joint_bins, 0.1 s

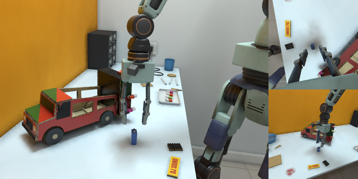R joints 30 51 10 101 -3 27 -79, 503 -167 92, 6 9 -99, 85 -53 1, 51. Torso joints 436. Camera 908 338 433, -58 -73 -36, -80 60 6

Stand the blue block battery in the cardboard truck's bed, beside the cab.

126 134 127 125 128 125 129 94 128
